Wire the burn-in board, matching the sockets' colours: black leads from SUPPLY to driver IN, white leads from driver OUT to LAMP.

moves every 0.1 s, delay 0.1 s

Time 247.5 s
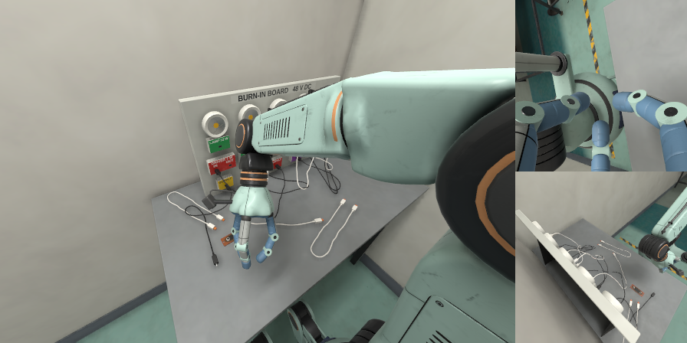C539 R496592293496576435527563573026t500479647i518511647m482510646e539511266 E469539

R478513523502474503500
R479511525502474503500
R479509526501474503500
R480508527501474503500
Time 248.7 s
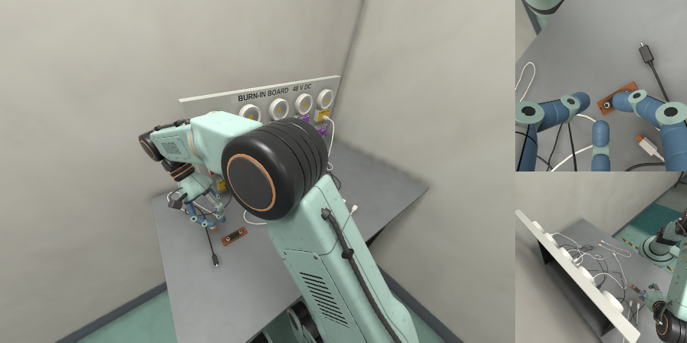C539 R470606328551581471431558542026t500479647i518511647m482510646e505533294 E469539

R483509527500489501500
R485513527500494500500
R485517526
R488521522
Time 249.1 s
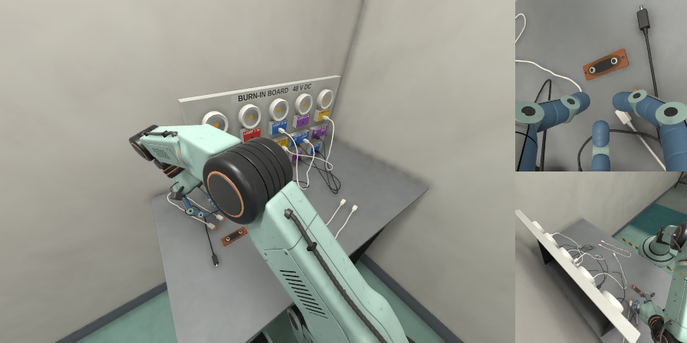C539 R462610340554582481423558527026t500479647i518511647m482510646e496543299 E469539

R491524518
R494523512501500501500
R497520507
R499514503
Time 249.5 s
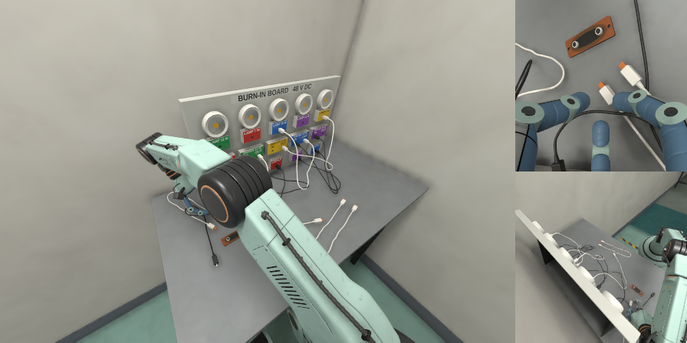C539 R458619348555582481423558527026t500479647i518511647m482510646e490554305 E469539

R499509502
hold
R500501500
hold
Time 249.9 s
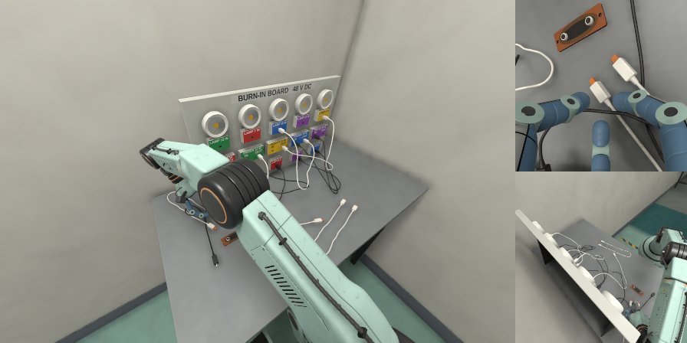C539 R458624349554582481423557527026t500479647i518511647m482510646e490556306 E469539

hold
R504499499499502498500
R508498499499503497500
R511498499498504496500
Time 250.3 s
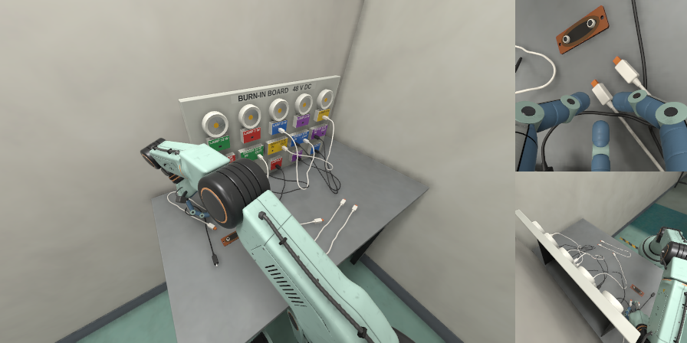C539 R459624349555581480424558528026t500479647i518511647m482510646e490556306 E469539

R513498498498505495500
R515501495498506494500
R516503491497506494500t500501500i499499500
R510507493t500504498i495497498m505498498
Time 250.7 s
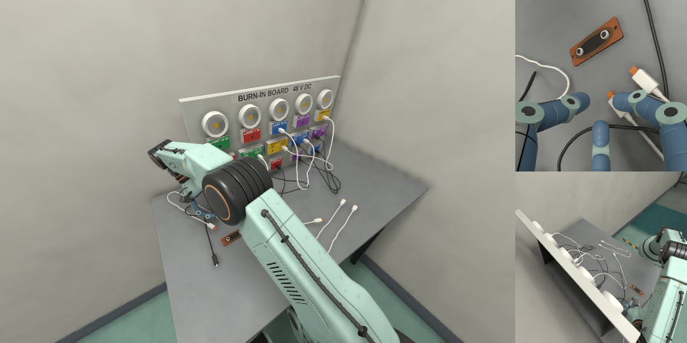C539 R465624347559576473431565532026t500479647i518511647m482510646e491556307 E469539

R503511498500501499500t500501500i500499500m500501500
R497511502i500500501m500500501
R493509505i501501501
R493508504
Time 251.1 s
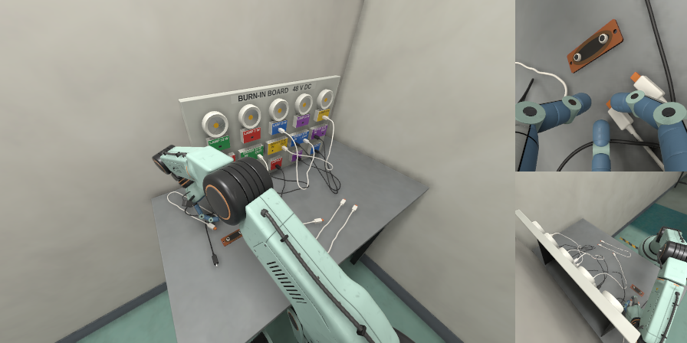C539 R466627346560574471433567533023t500480646i517509646m483510646e491557308 E469539

R496508502
R499505501
hold
Ri501501500
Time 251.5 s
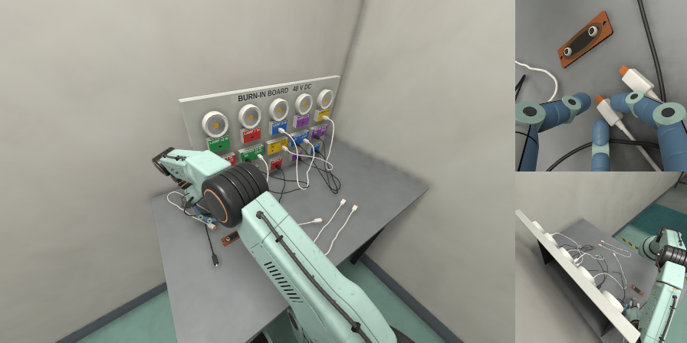C539 R465630348560574471433567533023t500480647i517509647m482510647e489561309 E469539

hold
R500501500m501500499
R500504501
R500507501t500501500
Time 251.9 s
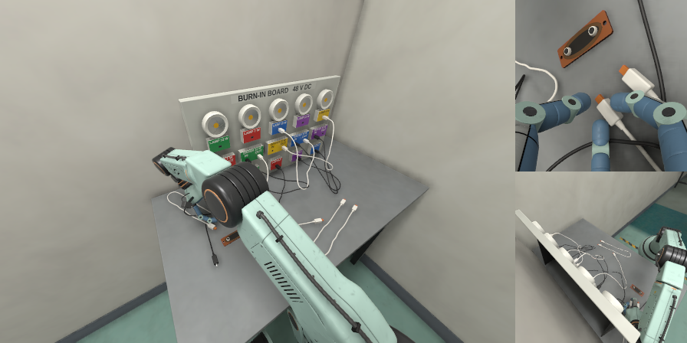C539 R465630348560574471433567533023t500480647i517509646m482509647e489561309 E469539

R500508500t500504499i496499499m505498499
R500507499t500507497i493498497m509495496
R500504500t500510495i488494494m514494494
R500503500t500509496i488494494m513494494
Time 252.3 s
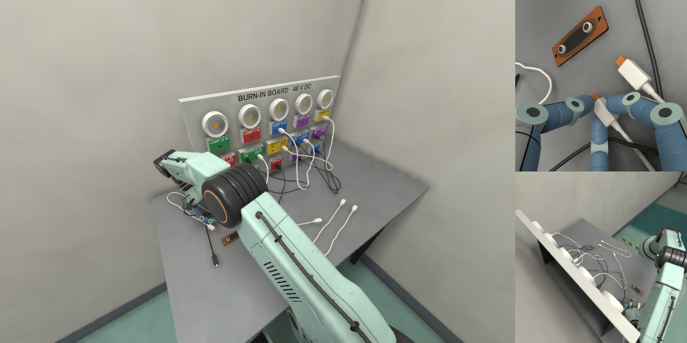C539 R464633348560574471433567533013t500485645i513506644m486505645e489562310 E469539

R500502500499500500500m513496494
Rt500505498
Ri488496495m513497494
Rt500506498
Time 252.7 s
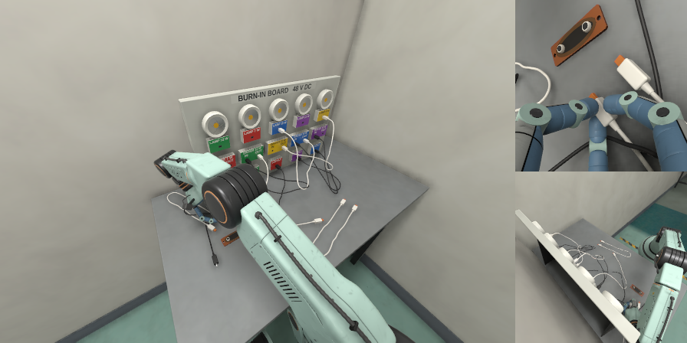C539 R464633348560574471433567532009t500488644i512504644m487503644e489562310 E469539

R500497500
R500493500i488496494m513496494
R500488500t500506497i487496494m514496494
R500487499
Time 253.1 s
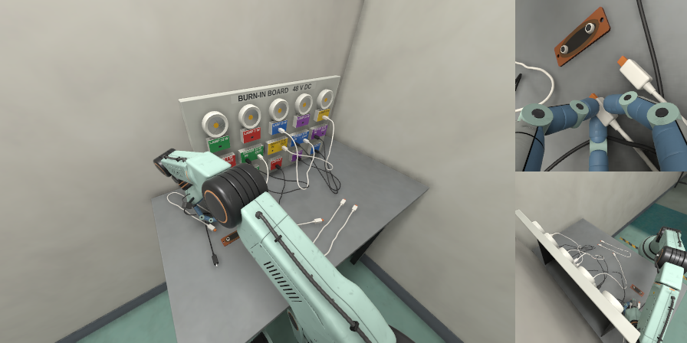C539 R464631348560574471433567532009t500489644i513504645m487504644e489562310 E469539

R500492499
R500497500t500507497i486495493m514495493
hold
hold
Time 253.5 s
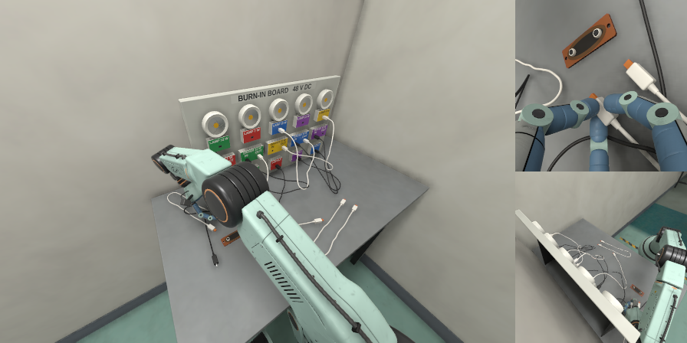C539 R464628348560574471433567532008t500489644i513504645m488504645e490561309 E469539

hold
hold
R500498500t500509495i483493491m517493491
R500496500501500500500t500511494i480492489m520492489
R501493500501500501500t500512493i479491488m520491488
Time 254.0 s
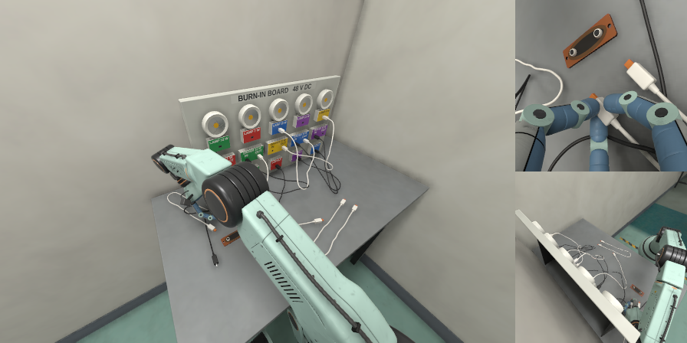C539 R464628348560574471433567532008t500490644i513504645m488504645e490561309 E469539

R501490499501499501500
R502486499504497501500
R502482498507493501500i479492487
R504481496510486500500
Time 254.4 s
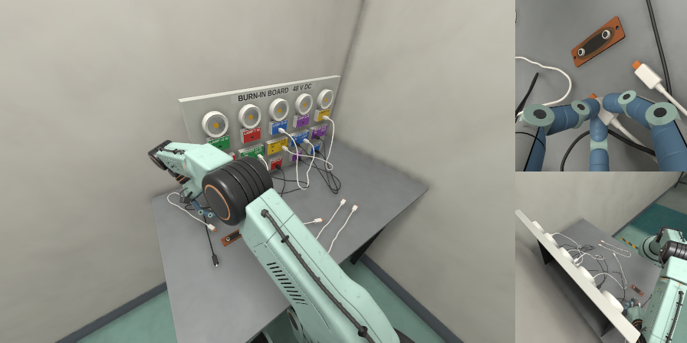C539 R465623348560576476431564533008t500490644i513503645m489504645e491556307 E469539

R505482496513479500500
R506482495514474499500
R508482494513471499500
R510484493512470499500
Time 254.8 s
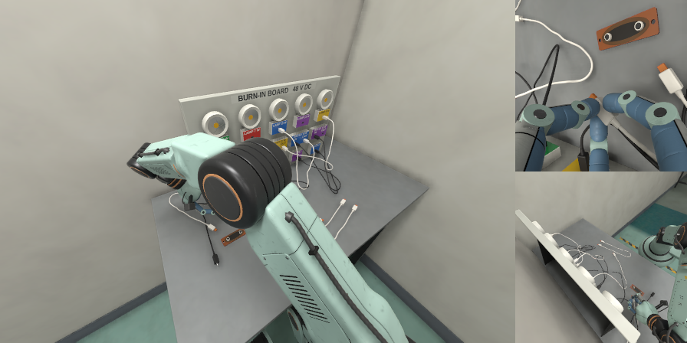C539 R468615347562577511422560520008t500490644i513503645m489504645e496540296 E469539

R513485493511470499500
R515487493509469499500
R516489493508469499500
R517490492507469499500
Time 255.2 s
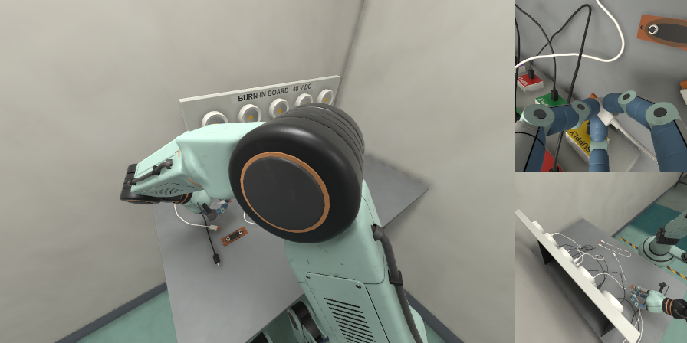C539 R473609345548572550420560491007t500490644i513503645m489504645e510524282 E469539

R517490494506470499500
R518490497506472499500
R518490499506474500500
R516489502506476501500
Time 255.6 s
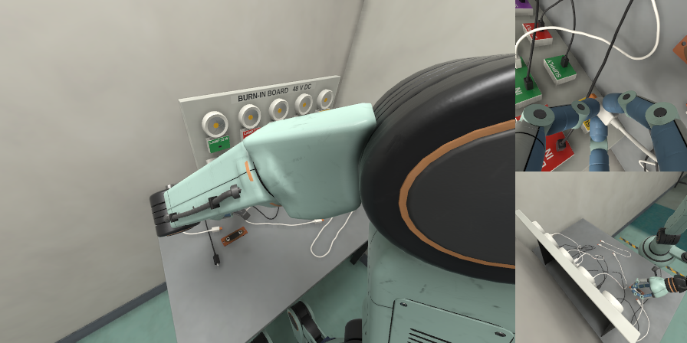C539 R479604344521566572431562463007t500490644i513503645m489504645e530514272 E469539

R515488506506478500500
R512488509506480499500
R509488512506481498500
R507489514505482497500
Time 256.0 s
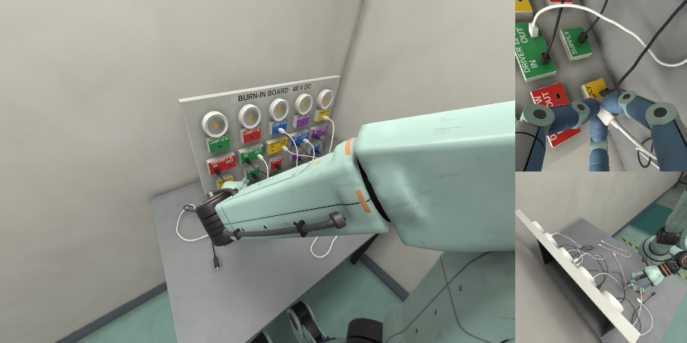C539 R484599347495559581446566448007t500490644i513503645m489504645e547510263 E469539

R505490516505482495500
R503491517505483494500
R502492518504484493500
R501494518503483491500
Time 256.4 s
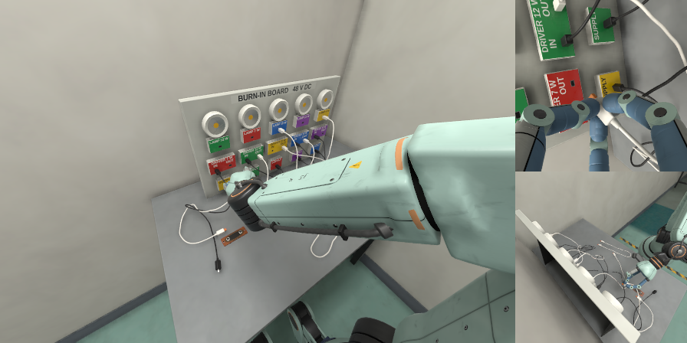C539 R486595354478555581467574441007t500490644i513503645m489504645e552509256 E469539

R499495518503483490500
R498497519502483489500
R497499519501483488500
R495500519500483487500
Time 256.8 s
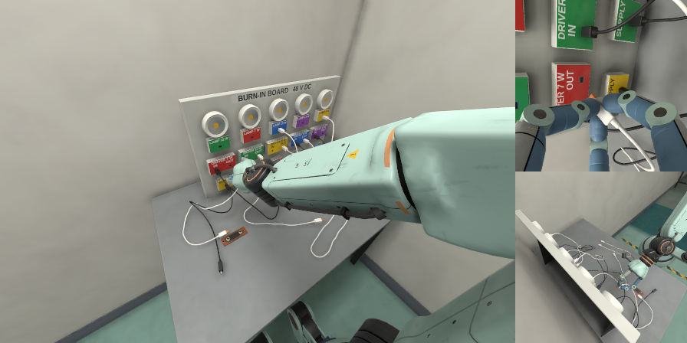C539 R485593362466557575495578438007t500490644i513503645m489504645e548509255 E469539

R495502518499482486500
R494504518498482485500
R493505516498483486500
R493505513498487489500
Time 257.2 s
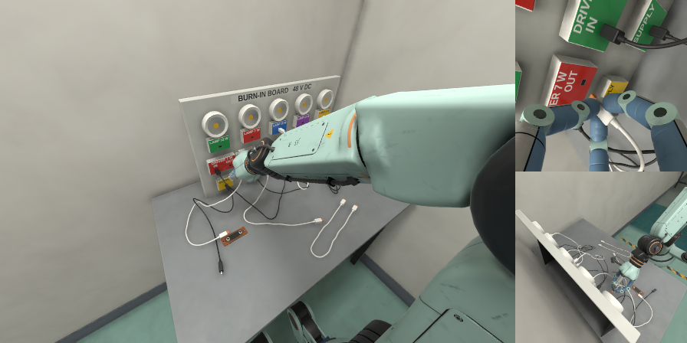C539 R483595369460565565524576439007t500490644i513503645m489504645e542510261 E469539

R494504510499491493500
R496503506
R498502504500499499500
hold
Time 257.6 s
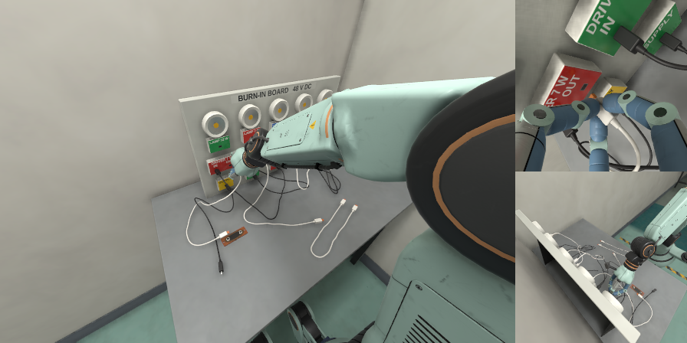C539 R480597373459571558541571442007t500490644i513503645m488504645e539511267 E469539

hold
hold
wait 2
R497501502499501500500t500515491i476490484m523490484
R496501504498501501500t500520487i470487478m529487478
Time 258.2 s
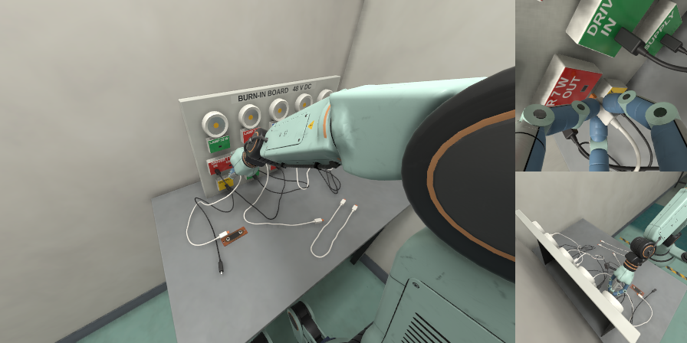C539 R480597374460571558541570442007t500490644i513503645m488504645e539511268 E469539

R495501505497501501500i470487477m529486478
R495501504497501501500t500520487i469487477
R496501504
R497500504
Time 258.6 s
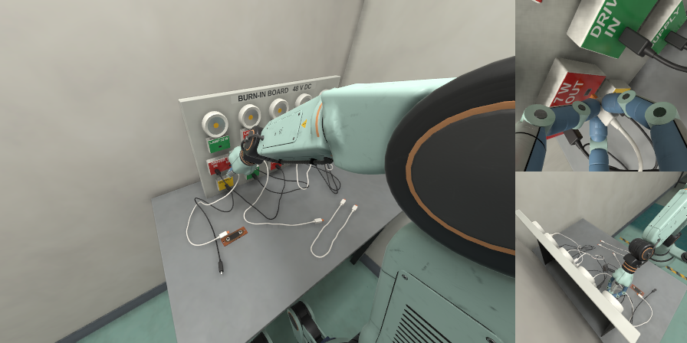C539 R478598375460573556539569439006t500490644i513502645m489503644e537512270 E469539

R497500504
R497500503
R498500503
R498499503
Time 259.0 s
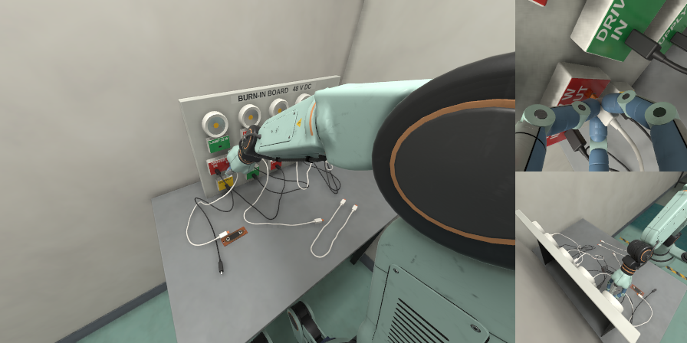C539 R477598377460573555539568438006t500490644i513502645m489503644e536513272 E469539

R497500504
R496501506
R496501508
R495502509
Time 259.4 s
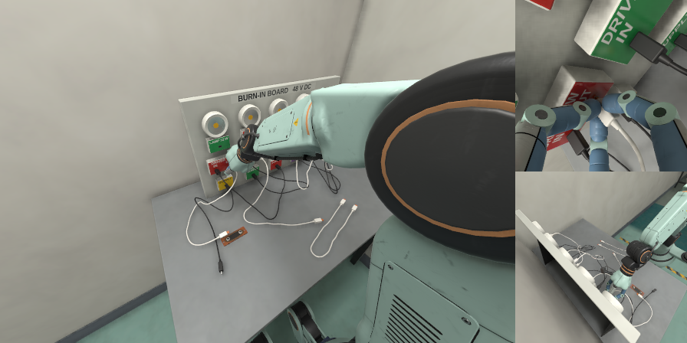C539 R476598378460573555539568438006t500491644i513503645m489504644e536513274 E469539

R494503509
R493503510
R494503510
hold
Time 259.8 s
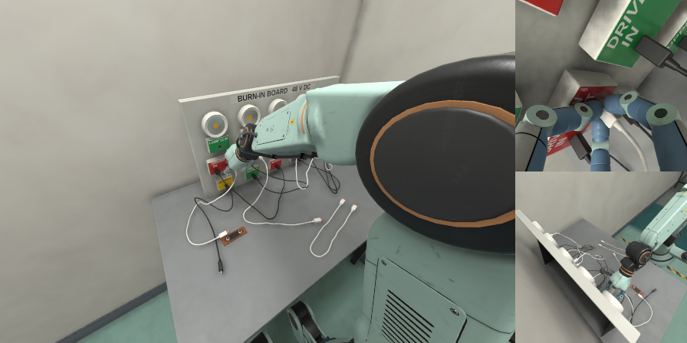C539 R475598380460573555539568439005t500493643i512505645m489506644e534514276 E469539

hold
R497503506t500508495i483491491m516490491
R499502502t500499500i499500500m501500500
R500501500t500498500i501501500m499501500
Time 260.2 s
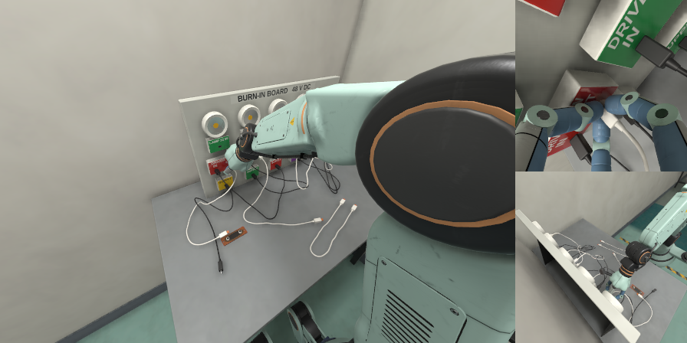C539 R475598380460573555539568439006t500494643i513506645m489507645e535513275 E469539

R502500498t500496500i503502500m497502500
R504498494t500491501i504503500m495503500
R507495489t500488502i505505501m494504501
R511488483t500491503i503503501m496503501
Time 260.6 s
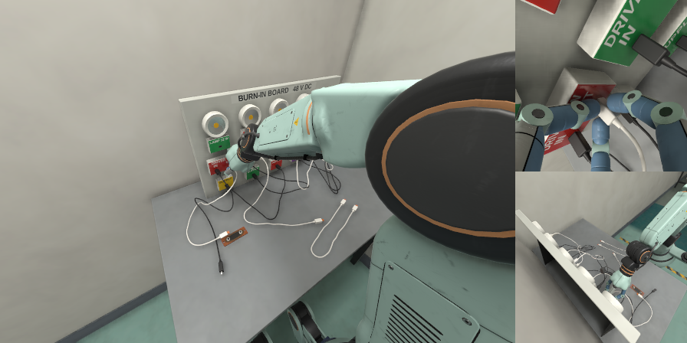C539 R477597378460573555539569439014t500488643i516507646m485508645e536513272 E469539

R513482481m498501501
R509487487t500498501
hold
hold
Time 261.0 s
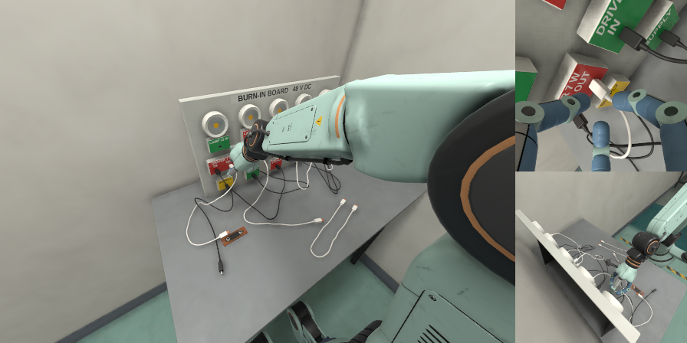C539 R481592371459573556539569439026t500479646i519510646m481511646e540511264 E469539

hold
R502498498
R503496497
R504493495501500500500
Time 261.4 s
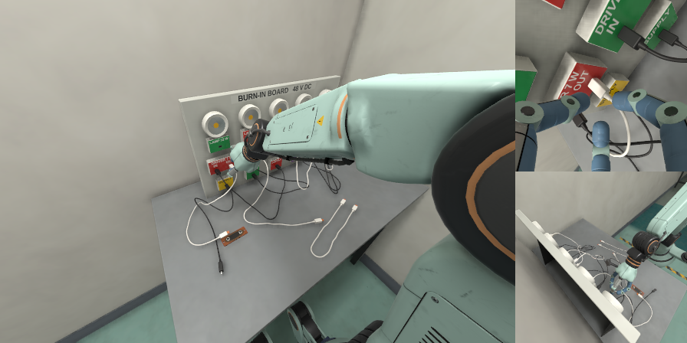C539 R481592371460573555539568439026t500479646i519510646m481511646e540511264 E469539

R505491492502501501500
R507488488503503504500
R508486485504505506500
R507486481504508510500
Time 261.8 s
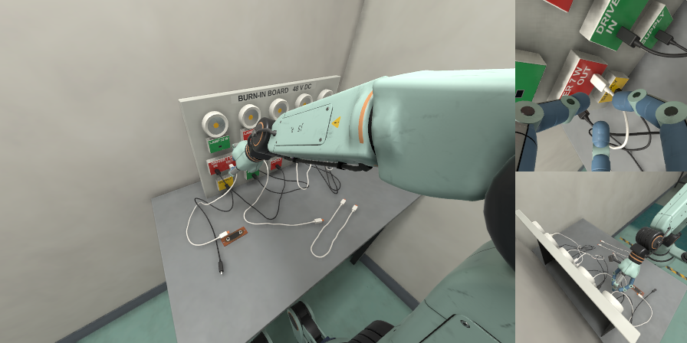C539 R483588368459571557537570440026t500479646i519510646m481511646e543510258 E469539

R504489479504510514500
R500495477504511516500
R497500477502512515500
R494506479499511513500
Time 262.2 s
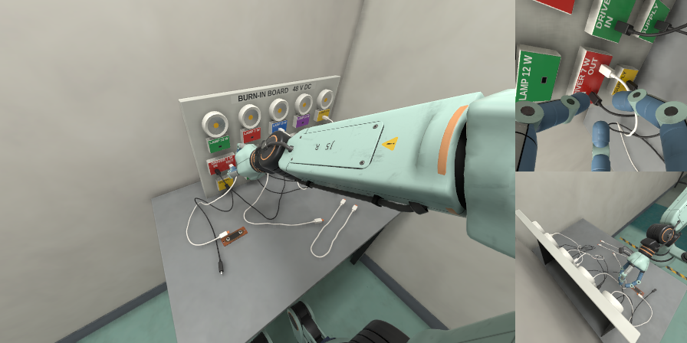C539 R485583360456560567517579441027t500479646i519510646m481511646e550509246 E469539

R490511481498510512500
R487514483497510510500
R487515483496510508500
R487515484495510507500
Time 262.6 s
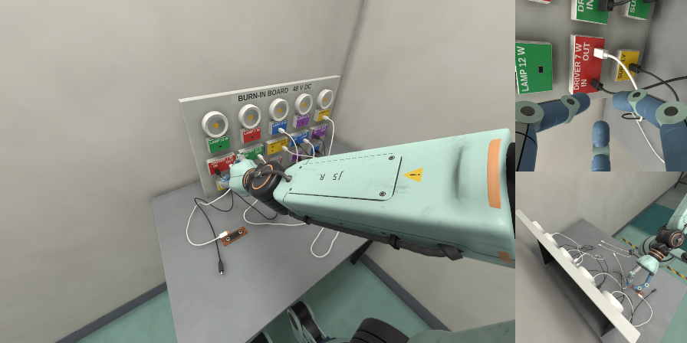C539 R481586351458551575488579439026t500479646i519510646m481511646e556510246 E469539

R487515485495511506500
R487515485495511504500
R486515484494512502500
R486515484494512501500
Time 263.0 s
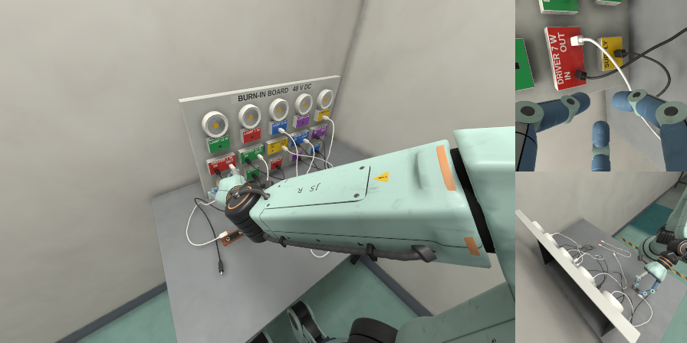C539 R476593344466554578472573437026t500479646i519510646m481511646e557510254 E469539

R486515485494513499500
R486515485493514498500
R486515485493514497500
R486515485493516495500
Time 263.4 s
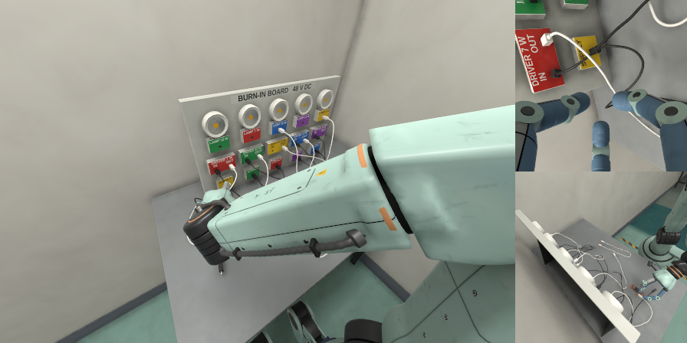C539 R471599338480560578461568438026t500479646i519510646m481511646e548510264 E469539

R486515486493517494500
R487518487492519492500
R489520489492521491500
R490521491492523491500
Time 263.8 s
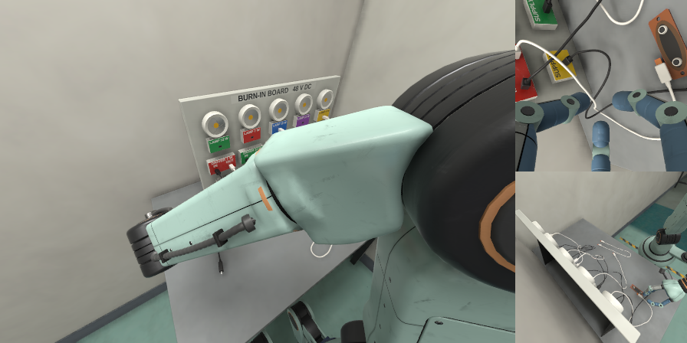C539 R466607330509569572450565443026t500479646i519510646m481511646e531513271 E469539

R492522493492524490500
R495524497491525490500
R497523499491524491500
R499520501493519493500
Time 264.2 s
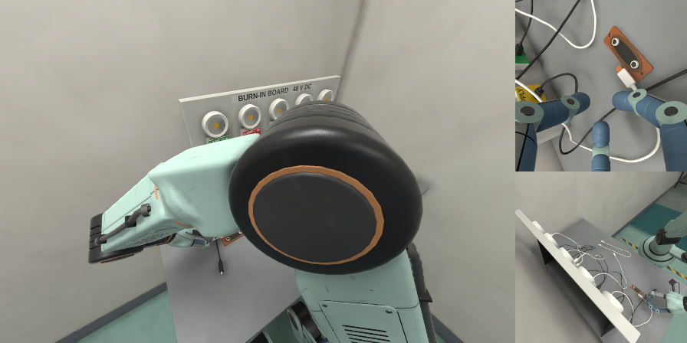C539 R464616326543573553442567455026t500479646i519510646m481511646e508523277 E469539

R500516501495512494500
R501510501497506496500
R500506501
hold
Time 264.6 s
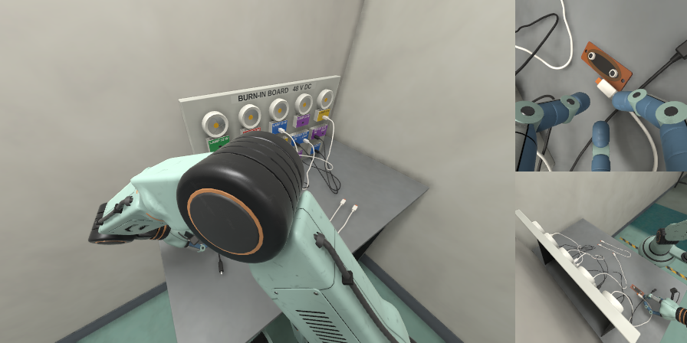C539 R464623326559572537439570462026t500479646i519510646m481511646e498531282 E469539

R500501500
R500500500500500500500
hold
hold
R502501501499500502500
